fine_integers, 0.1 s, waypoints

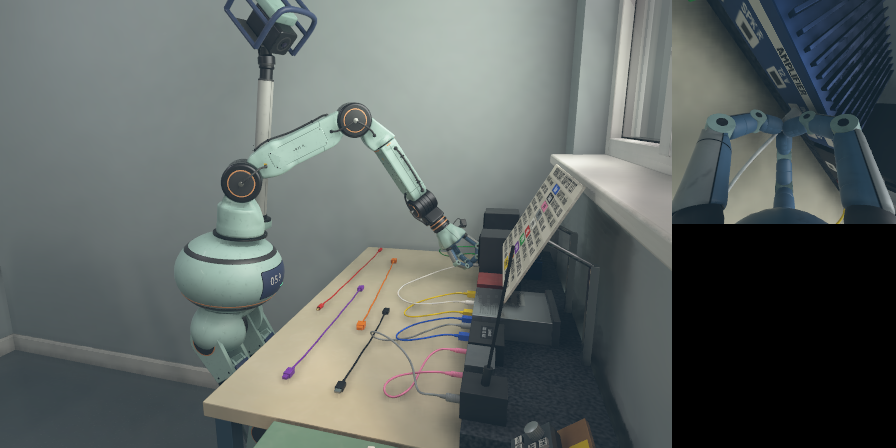R 642 246 45, 65 -1 -76, 36 -88 32, 3, tips 0 -10 132, 6 3 130, -9 5 132. Base. Camera 693 -1205 487, -32 92 -21, 95 33 -3
64153,24562,4455,26970,6858,9969,250,0,-1010,13238,621,348,12978,-908,534,13247,0,0,0

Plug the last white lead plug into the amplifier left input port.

64131,24572,4401,26976,6840,9975,1352,0,-1539,13263,1332,756,13263,-1331,772,13273,-17,-4,7
